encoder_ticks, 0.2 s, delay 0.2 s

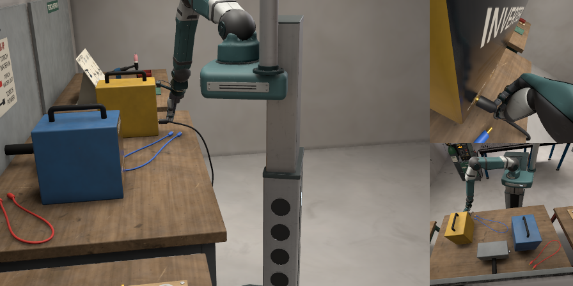R joints 52 68 92 -8 29, 444 -439 912, 18 24 -95, 26 -95 -19, 4, tips 9 36 125, 21 57 126, 4 53 127. Torso joints 867. Base. Camera -218 1565 1507, 21 -92 -32, -98 -21 -3
2634,2816,3090,1955,2377,4,9,36,125,21,57,126,4,53,127,867,0,0,2048

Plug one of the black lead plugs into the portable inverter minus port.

2626,2821,3084,1954,2382,0,15,48,122,21,51,124,4,47,124,867,0,0,2048
